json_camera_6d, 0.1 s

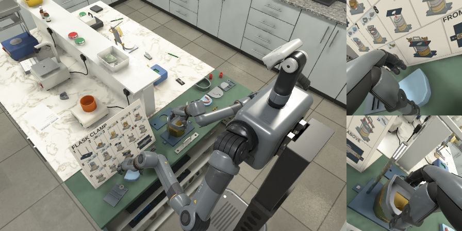R 34 36 1467, 1 63 78, -72 -54 45, 81, tips 16 0 124, 28 97 126, 6 97 125, -17 96 121. L -212 284 1354, 0 63 78, 96 23 -18, 81, tips 16 3 124, 28 -95 125, 6 -95 125, -17 -95 121. Base. Camera 2180, 0 -63 -78
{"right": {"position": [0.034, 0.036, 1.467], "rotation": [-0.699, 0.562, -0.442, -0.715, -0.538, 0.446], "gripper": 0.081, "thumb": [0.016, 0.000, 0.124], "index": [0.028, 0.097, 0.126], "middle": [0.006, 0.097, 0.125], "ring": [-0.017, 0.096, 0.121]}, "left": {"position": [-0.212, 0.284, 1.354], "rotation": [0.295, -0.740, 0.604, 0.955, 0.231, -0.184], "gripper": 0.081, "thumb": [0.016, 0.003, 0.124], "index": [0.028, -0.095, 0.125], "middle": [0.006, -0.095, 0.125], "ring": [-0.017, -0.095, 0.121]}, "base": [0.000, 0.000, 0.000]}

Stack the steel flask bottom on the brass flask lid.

{"right": {"position": [0.025, 0.031, 1.476], "rotation": [-0.698, 0.559, -0.447, -0.716, -0.543, 0.439], "gripper": 0.066, "thumb": [0.018, 0.024, 0.124], "index": [0.027, 0.086, 0.128], "middle": [0.006, 0.091, 0.125], "ring": [-0.017, 0.092, 0.122]}, "left": {"position": [-0.211, 0.284, 1.353], "rotation": [0.295, -0.740, 0.604, 0.955, 0.232, -0.183], "gripper": 0.081, "thumb": [0.017, 0.002, 0.124], "index": [0.028, -0.095, 0.125], "middle": [0.006, -0.096, 0.125], "ring": [-0.017, -0.095, 0.121]}, "base": [0.000, 0.000, 0.000]}
